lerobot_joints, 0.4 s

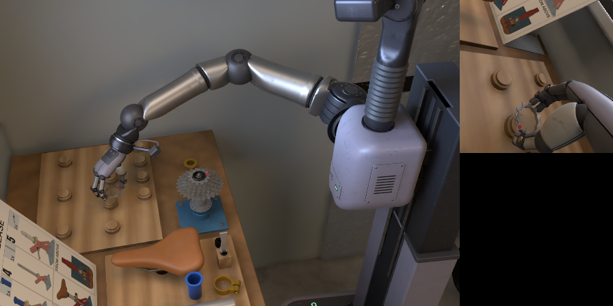R joints 104 36 59 65 -58 -37 -19, 656 -149 69, 2 1 -100, 82 58 2, 43, tips 13 12 105, 20 68 105, 5 67 105, -8 35 51. Torso joints 700. Base. Camera 466 861 1044, -8 -75 -65, -99 12 -1
{"j1.pos": 103.6, "j2.pos": 36.2, "j3.pos": 58.8, "j4.pos": 65.5, "j5.pos": -58.2, "j6.pos": -36.9, "j7.pos": -18.7, "grip.pos": 54, "thumb_x.pos": 12.8, "thumb_y.pos": 11.7, "thumb_z.pos": 104.6, "index_x.pos": 20.2, "index_y.pos": 67.6, "index_z.pos": 105.4, "middle_x.pos": 5.2, "middle_y.pos": 67.4, "middle_z.pos": 105.5, "ring_x.pos": -8.1, "ring_y.pos": 34.8, "ring_z.pos": 51.4, "t1.pos": 699.8, "forward.pos": 0.0, "left.pos": 0.0, "turn_left.pos": 0.0}

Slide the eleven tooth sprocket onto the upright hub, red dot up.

{"j1.pos": 124.8, "j2.pos": 44.3, "j3.pos": 48.4, "j4.pos": 92.5, "j5.pos": -70.2, "j6.pos": -36.4, "j7.pos": 6.7, "grip.pos": 35, "thumb_x.pos": 12.8, "thumb_y.pos": 14.9, "thumb_z.pos": 104.5, "index_x.pos": 20.1, "index_y.pos": 66.4, "index_z.pos": 105.3, "middle_x.pos": 5.1, "middle_y.pos": 65.0, "middle_z.pos": 105.2, "ring_x.pos": -8.0, "ring_y.pos": 34.9, "ring_z.pos": 51.4, "t1.pos": 698.8, "forward.pos": 0.0, "left.pos": 0.0, "turn_left.pos": 0.0}
